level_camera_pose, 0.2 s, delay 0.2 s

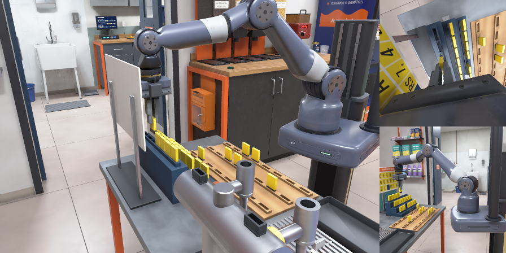R -115 290 839, 0 100 0, 87 0 49, 7. Base. Camera 1281, 0 35 94, 100 1 0
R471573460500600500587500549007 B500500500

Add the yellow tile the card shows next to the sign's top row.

R471578459500600500587500549000
